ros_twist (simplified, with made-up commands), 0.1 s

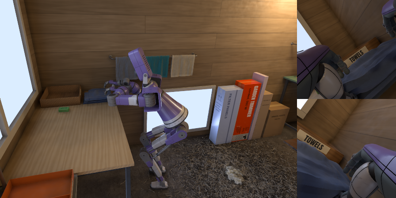R 579 -341 62, 64 -3 -77, 77 -4 64, 44, tips 15 17 124, 21 76 125, 4 77 125, -13 77 122. L 519 -167 61, 64 -3 -77, -77 4 -64, 44, tips 15 -17 125, 21 -77 126, 4 -76 125, -13 -77 122. Base. Camera 28 1645 837, 5 -91 -40, -100 -6 2

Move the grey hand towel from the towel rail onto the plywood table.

right_twist: {linear: {x: 0.001, y: 0.003, z: -0.001}, angular: {x: 0.00, y: 0.00, z: 0.00}}
right_gripper: {position: 0.044}
right_thumb: {thumb_x: 0.000, thumb_y: 0.000, thumb_z: 0.000}
right_index: {index_x: 0.000, index_y: 0.000, index_z: 0.000}
right_middle: {middle_x: 0.000, middle_y: 0.000, middle_z: 0.000}
right_ring: {ring_x: 0.000, ring_y: 0.000, ring_z: 0.000}
left_twist: {linear: {x: 0.000, y: 0.000, z: 0.000}, angular: {x: 0.00, y: 0.00, z: 0.00}}
left_gripper: {position: 0.044}
left_thumb: {thumb_x: 0.000, thumb_y: 0.000, thumb_z: 0.000}
left_index: {index_x: 0.000, index_y: 0.000, index_z: 0.000}
left_middle: {middle_x: 0.000, middle_y: 0.000, middle_z: 0.000}
left_ring: {ring_x: 0.000, ring_y: 0.000, ring_z: 0.000}
cmd_vel: {linear: {x: -0.153, y: 0.019}, angular: {z: 0.00}}
